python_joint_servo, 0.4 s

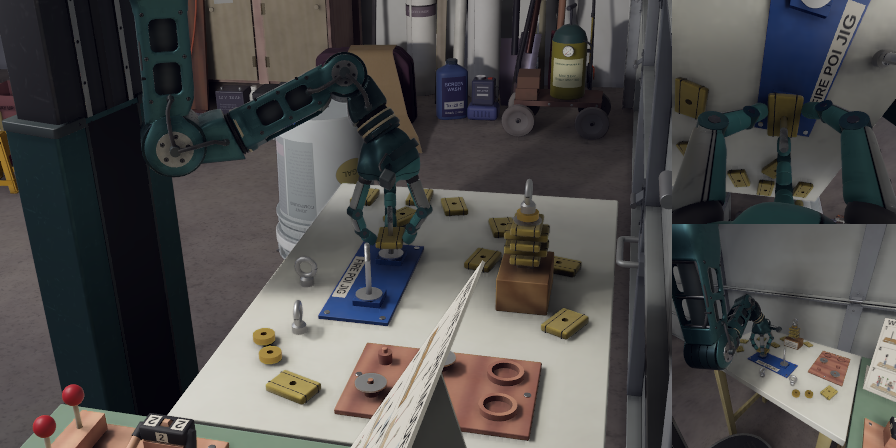R joints -42 -10 122 -28 -82 -138, 322 149 54, 0 0 -100, -100 7 0, 46, tips 0 -30 153, 28 16 152, -27 16 152. Torso joints 729. Base. Camera 904 -974 647, -47 78 -42, 87 50 -5
arm.servo_j([-0.733, -0.176, 2.122, -0.486, -1.437, -2.404])
arm.gripper.move(0.046)
arm.move_thumb(0.000, -0.030, 0.153)
arm.move_index(0.028, 0.016, 0.152)
arm.move_middle(-0.027, 0.016, 0.152)
torso.move(0.729)
base.move(0.000, 0.000, 0.000)

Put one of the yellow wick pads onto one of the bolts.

arm.servo_j([-0.733, -0.191, 2.058, -0.493, -1.364, -2.365])
arm.gripper.move(0.043)
arm.move_thumb(0.000, -0.029, 0.152)
arm.move_index(0.026, 0.014, 0.152)
arm.move_middle(-0.026, 0.015, 0.152)
